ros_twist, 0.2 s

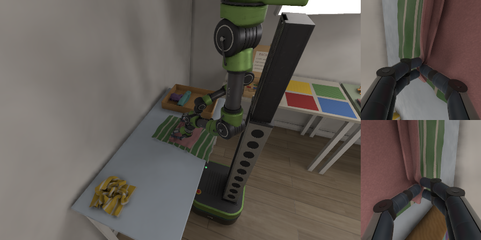R 391 -107 839, 78 -1 -63, 63 -1 78, 0, tips 0 -8 146, 12 7 148, -12 7 148. L 392 81 839, 78 0 -63, -63 0 -78, 0, tips 0 6 145, 12 -6 147, -12 -8 148. Base. Camera 38 882 1760, 27 -70 -66, -94 -35 0

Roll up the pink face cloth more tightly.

right_twist: {linear: {x: 0.019, y: -0.007, z: 0.029}, angular: {x: 0.01, y: -0.34, z: -0.01}}
right_gripper: {position: 0.000}
right_thumb: {thumb_x: 0.000, thumb_y: 0.000, thumb_z: 0.000}
right_index: {index_x: 0.000, index_y: 0.000, index_z: 0.000}
right_middle: {middle_x: 0.000, middle_y: 0.000, middle_z: 0.000}
left_twist: {linear: {x: 0.025, y: 0.005, z: 0.026}, angular: {x: -0.01, y: -0.35, z: 0.00}}
left_gripper: {position: 0.000}
left_thumb: {thumb_x: 0.000, thumb_y: 0.000, thumb_z: 0.000}
left_index: {index_x: 0.000, index_y: 0.000, index_z: 0.000}
left_middle: {middle_x: 0.000, middle_y: 0.000, middle_z: 0.000}
cmd_vel: {linear: {x: 0.000, y: 0.000}, angular: {z: 0.00}}
